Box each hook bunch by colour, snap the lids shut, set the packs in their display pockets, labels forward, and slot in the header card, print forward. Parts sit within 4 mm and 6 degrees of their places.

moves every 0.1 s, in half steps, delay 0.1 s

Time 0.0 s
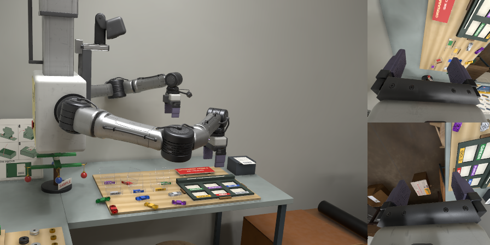C512 R537621639500600500462500592094e501583567 L489601764500600500539500408094e412575784

hold
B500497504
B500490515
B500481530
B499471545
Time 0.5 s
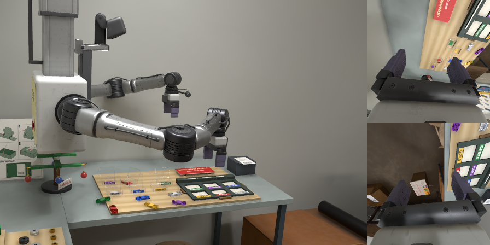C512 R538621642500600500459500591094e503583567 L486601765500600500541500409094e411575783

B498462557
B497455567
B494450574
B491449577
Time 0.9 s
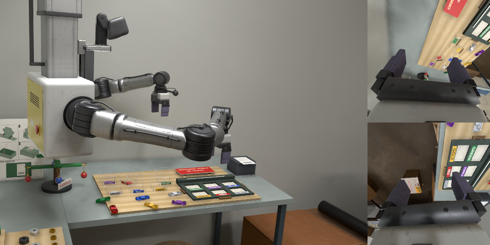C512 R542621653500600500445500583094e518583573 L471601766500600500556500417094e395575773

B489450577
B487453573
B485458566
B485466557
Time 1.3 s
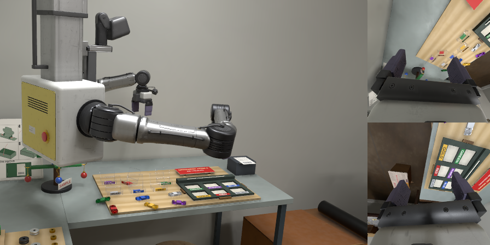C512 R541621666500600500428500569094e536583584 L447601761500600500572500431094e372575752

B488474544
B492483530
B496492514
hold
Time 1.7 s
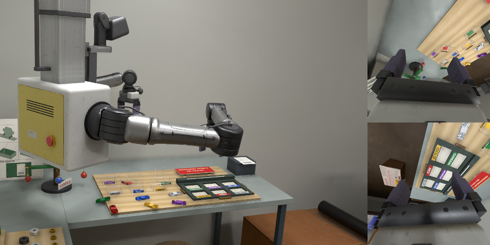C512 R538621672500600500420500561094e543583591 L434601756500600500580500440094e358575736

hold
hold
hold
hold
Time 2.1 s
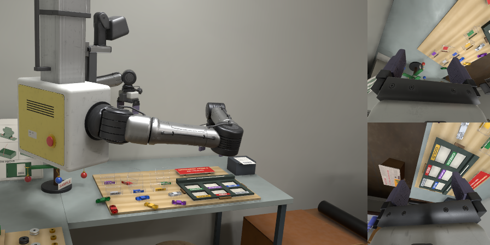C512 R538621673500600500420500561094e543583592 L433601756500600500580500440094e357575736

hold
hold
R479522505500504500460
R457544512500510500460
R436566518500514500460
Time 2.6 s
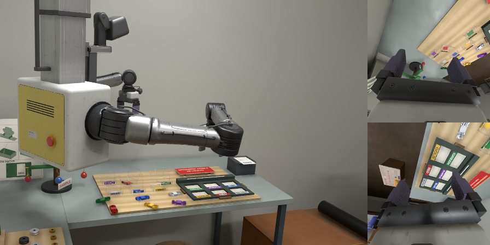C512 R537622673500600500421500561094e543584592 L434601756500600500580500440094e357575735

R430572521500516500500
R428576521500516500500
R426576523500516500460
R426576523500516500465
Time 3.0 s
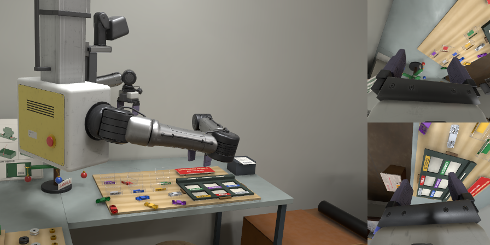C512 R523636677500600500428500570075e540592597 L433601756500600500580500440094e357575735

R426578523500516500500e475542537
R429580520500518500500e474542536
R436580518501518501500
R451578513501516501500
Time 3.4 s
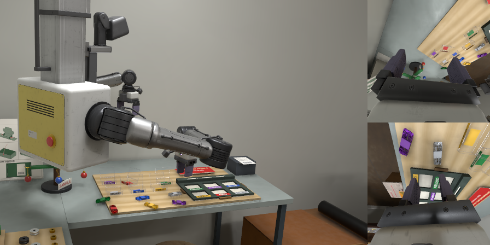C512 R508652681500600500437501578040e535601605 L433601756500600500580500440094e357575735

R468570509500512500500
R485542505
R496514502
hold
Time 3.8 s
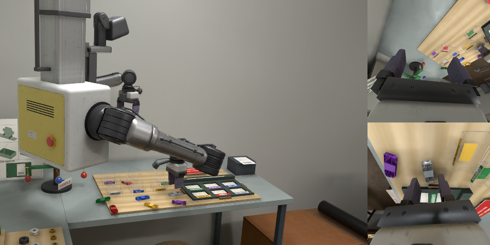C512 R500666684500600500444500583040e530609609 L433601756500600500580500440094e357575735

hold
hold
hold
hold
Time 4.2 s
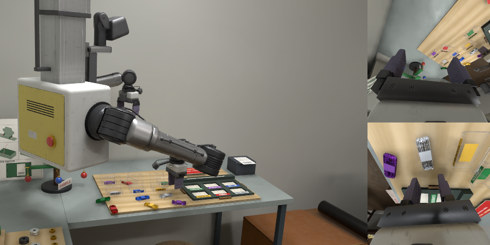C512 R500666683500600500444500583040e530609608 L433601756500600500580500440094e357575735

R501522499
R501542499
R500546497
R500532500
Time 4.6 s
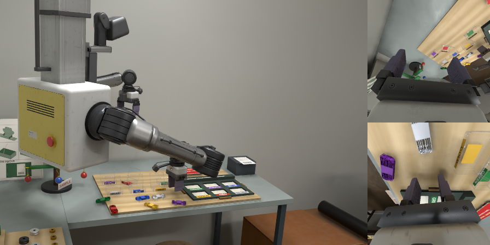C512 R501670683500600500444500583040e529611608 L433601756500600500580500440094e357575735

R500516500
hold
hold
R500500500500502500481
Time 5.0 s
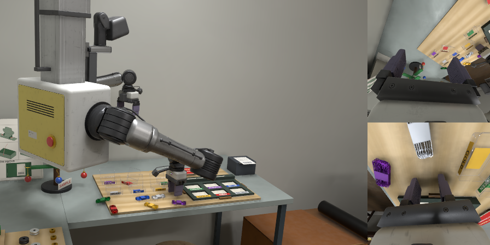C512 R501674683500600500444500583040e528613608 L433601756500600500580500440094e357575735

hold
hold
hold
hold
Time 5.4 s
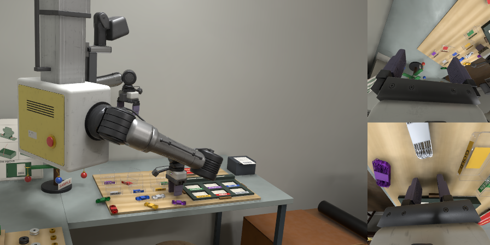C512 R501674683500600500445500583032e528613608 L433601756500600500580500440094e357575735

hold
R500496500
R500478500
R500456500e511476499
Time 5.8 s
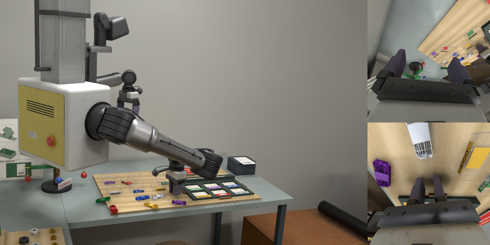C512 R500674683500600500445500583021e528613608 L433601756500600500580500440094e357575735

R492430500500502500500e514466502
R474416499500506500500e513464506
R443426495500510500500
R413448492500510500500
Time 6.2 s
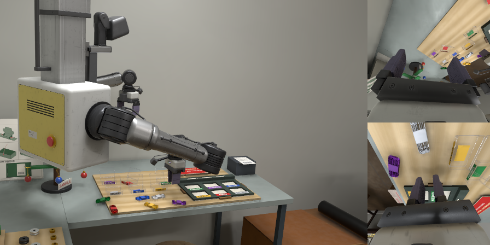C512 R497659683500600500447500585021e531607609 L434601756500600500580500440094e357575735

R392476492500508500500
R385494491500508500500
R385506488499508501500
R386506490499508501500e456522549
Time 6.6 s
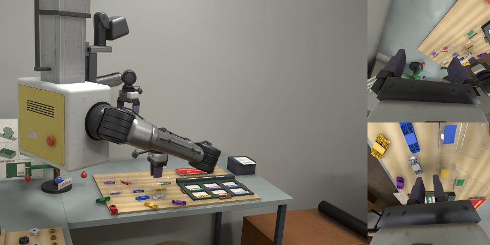C512 R475654681500600500453500588021e527608615 L433601756500600500580500440094e357575735

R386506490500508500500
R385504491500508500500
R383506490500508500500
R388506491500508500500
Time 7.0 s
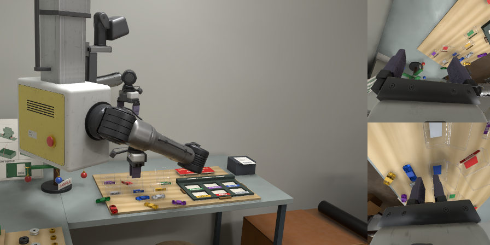C512 R452656679500600500458500591021e516614626 L433601756500600500580500440094e357575735

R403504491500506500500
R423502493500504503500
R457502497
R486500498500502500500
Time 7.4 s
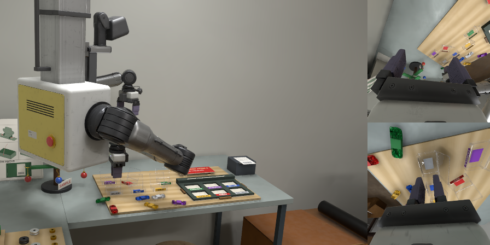C512 R433656677500600500461500592021e504619634 L433601756500600500580500440094e357575735

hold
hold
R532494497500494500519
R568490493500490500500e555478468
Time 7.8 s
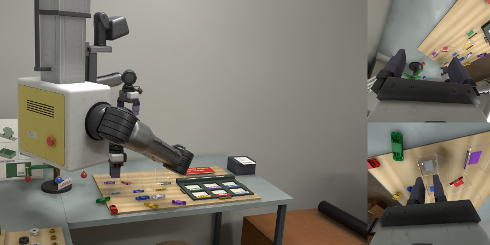C512 R433656677500600500462500592021e502619635 L433601756500600500580500440094e357575735

R600498493500488500500e574474450
R613510491500488500500e574476440
R611516489500488500500
R611516489500488500500
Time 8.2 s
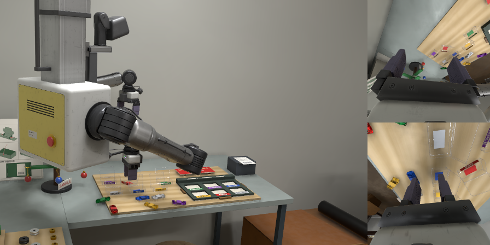C512 R453657675500600500454500589040e515615626 L434601756500600500580500440094e357575735

R613518491500488500500
R611524489500488500500
R592534490500488500500
R568540493500490500500
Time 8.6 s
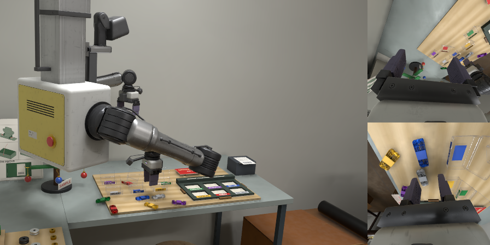C512 R476661673500600500447500585040e527612612 L434601756500600500580500440094e357575735

R535530497
hold
R501500501
hold
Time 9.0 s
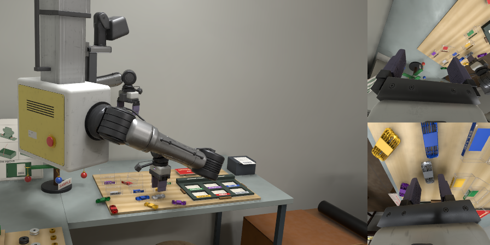C512 R482666673500600500444499583040e530612606 L433601756500600500580500440094e357575735

hold
hold
R500522500
R501542499e494510500
R500546497e493514499
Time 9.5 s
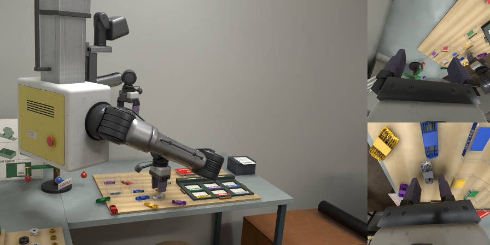C512 R483668673500600501444499583040e529613606 L433601756500600500580500440094e357575735

R500530497
R501516499
hold
hold
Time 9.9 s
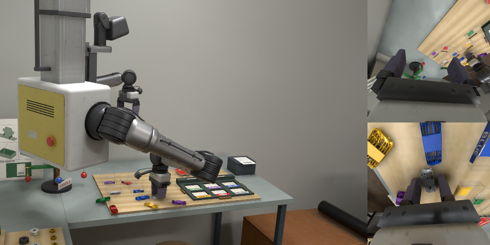C512 R483674672500600500444500583040e528615606 L433601756500600500580500440094e357575735

R500500500499500499481
hold
hold
hold
hold
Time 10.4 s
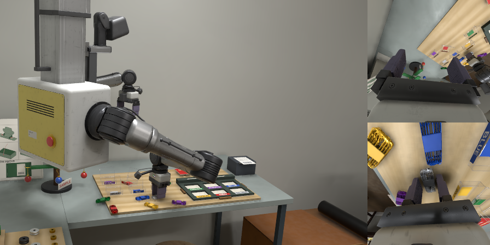C512 R483674673500600500444500583030e528615606 L433601756500600500580500440094e357575735

hold
R500496500
R500478500500500500497
R499456501
R493434502500504500500
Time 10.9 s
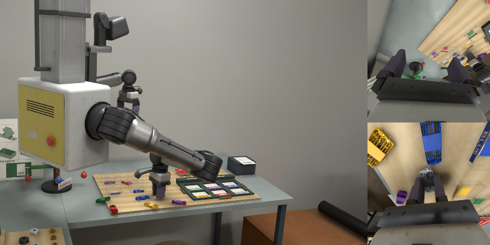C512 R483673672500600500444500583024e528614606 L433601756500600500580500440094e357575735

R479422503500508500500
R452428506500512500500
R425446509499512501500e480488549
R406472510499510501500
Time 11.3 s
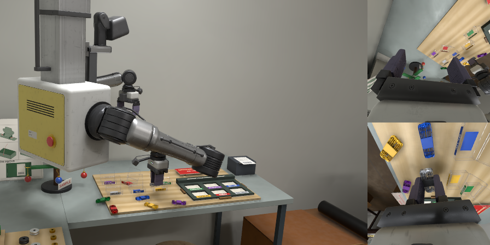C512 R478658673500600500448500585024e529610609 L434601756500600500580500440094e357575735

R397492510500510500500
R396506509500510500500
R394506510500510500500
R394506510500510500500
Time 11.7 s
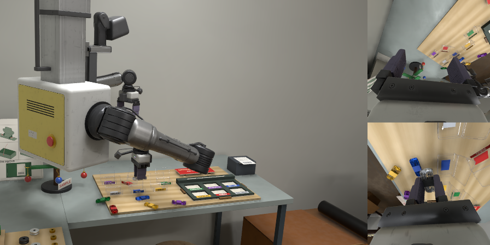C512 R458655675500600500454500589024e520613622 L433601756500600500580500440094e357575735

R397506510501508501500
R413506508501508501500
R431504505500506500500e451510537
R462502504
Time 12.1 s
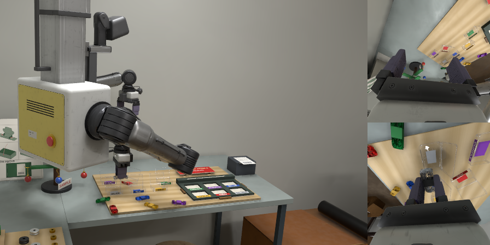C512 R438656677500600500460500592024e506618633 L433601756500600500580500440094e357575735

R487500502
hold
hold
R501530499
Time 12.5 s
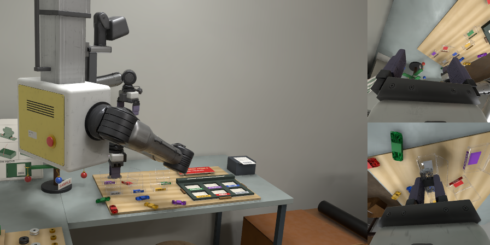C512 R433656677500600500461500592024e502618636 L433601756500600500580500440094e357575735

R501560499
R503570497
R501558499
R501544501
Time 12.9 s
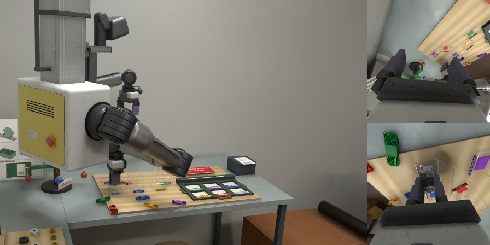C512 R433666677500600500461500592024e502623633 L433601756500600500580500440094e357575735

R501530501500500500504
R500514500
hold
hold
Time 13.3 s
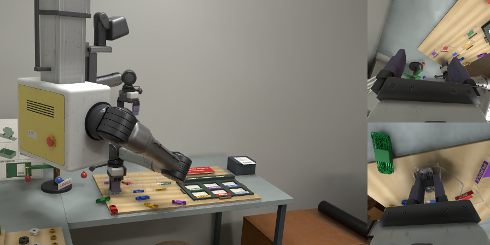C512 R433673677500600500461500592024e501625631 L433601756500600500580500440094e357575735

R500500500
hold
hold
R500500500500500500494
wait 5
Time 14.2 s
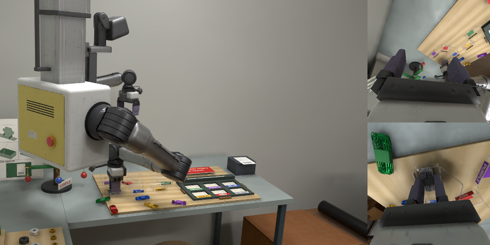C512 R433673677500600500461500592021e501626632 L433601756500600500580500440094e357575735

R500486500
R500460500e508480509
R502448489500486500500e518470510
R505458467500462500500e528470501
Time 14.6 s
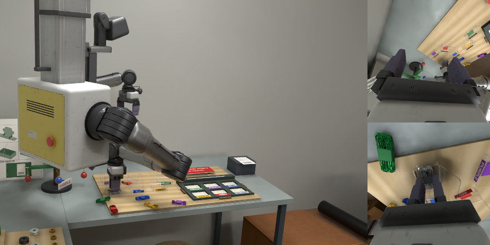C512 R433669677500600500461500592021e501624632 L433601756500600500580500440094e357575735

R510478444500438500519e536474489
R512492433500424500500e539476484
R513500428500418500500e539476481
R513506423499416501500e537478479
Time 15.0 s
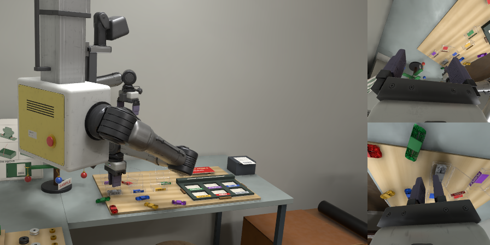C512 R435663667500600500430500571021e508618631 L433601756500600500580500440094e357575735

R514506416497416500500e537476479
R515506414499418499500
R515504414500418500500
R514506416499418501500
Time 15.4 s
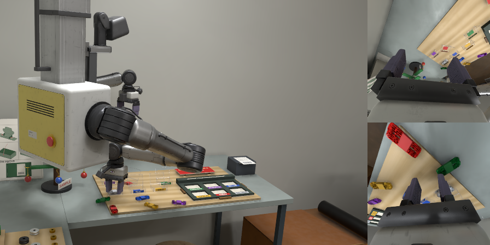C512 R438664651500600500402500519040e515614627 L433601756500600500580500440094e357575735

R511506424497428500500
R509504441499442499500
R506502463500462500500e508484500
R503500484
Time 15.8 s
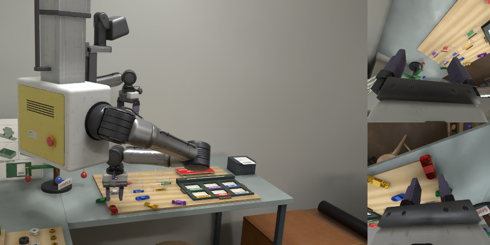C512 R440665635500600500405500469040e520610624 L433601756500600500580500440094e357575735

hold
hold
hold
hold
R500524500
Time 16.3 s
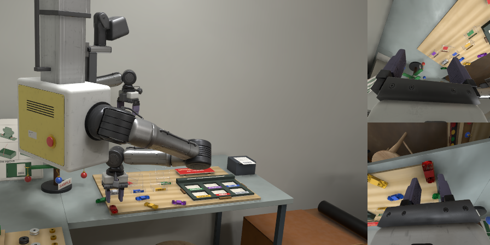C512 R440665633500600500408500462040e521609624 L433601756500600500580500440094e357575735

R499544499
R497546497
R499532499
R501516501
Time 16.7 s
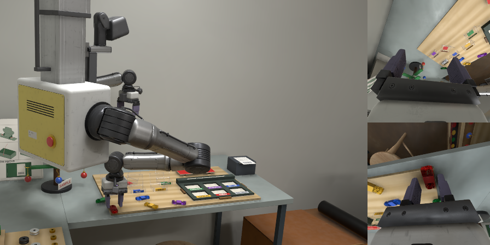C512 R440672633500600500407500462040e520613622 L433601756500600500580500440094e357575735

hold
hold
R500500500500500500481
hold
R500500500
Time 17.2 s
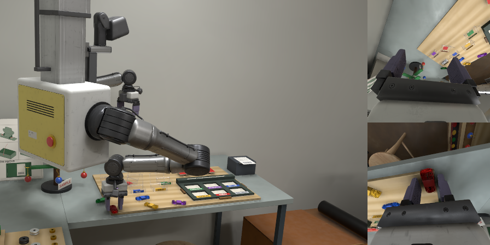C512 R440674633500600500407500462040e520614621 L433601756500600500580500440094e357575735

hold
hold
hold
R500496500
R500478500
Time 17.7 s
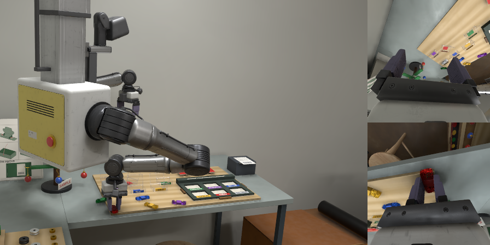C512 R440674633500600500407500462024e520614621 L433601756500600500580500440094e357575735

R500456503500498500500
R501432511500492500500
R501418523500484500500
R503424551500478500500e501424541
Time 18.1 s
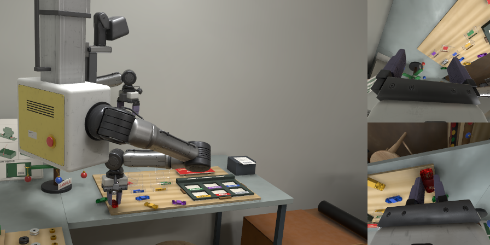C512 R440666634500600500408500460024e521609624 L433601756500600500580500440094e357575735

R506442578500476500500e494428540
R506468599500476500500
R506488607500478500500
R506498610500480500500
